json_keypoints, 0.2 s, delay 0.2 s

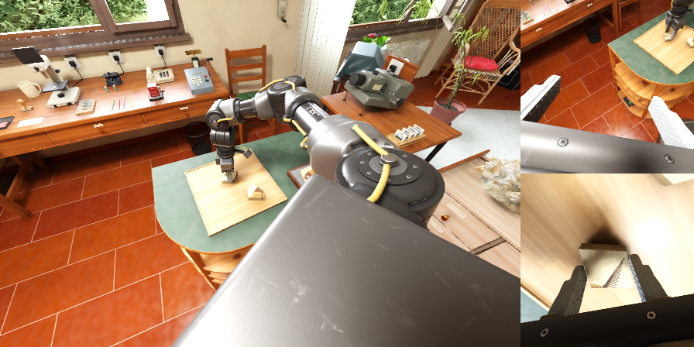R 548 -425 38, 0 0 -100, -69 73 0, 54. L 554 238 483, 45 -67 -59, -89 -34 -30, 110. Base. Head -52 49. Camera 98 -61 691, 40 -52 -75, -79 -62 0
{"right": {"points": [547.5, -424.8, 158.2, 572.9, -452.0, 38.3, 522.3, -398.3, 38.1]}, "left": {"points": [500.5, 317.8, 554.6, 496.4, 216.0, 463.9, 612.5, 259.7, 502.6]}, "base": [0.0, 0.0, 0.000], "head": [-0.905, 0.855]}

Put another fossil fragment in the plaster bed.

{"right": {"points": [547.3, -425.2, 164.0, 568.9, -448.2, 44.1, 526.2, -402.8, 43.9]}, "left": {"points": [500.4, 317.7, 554.7, 496.3, 215.9, 463.9, 612.4, 259.6, 502.7]}, "head": [-0.903, 0.854]}
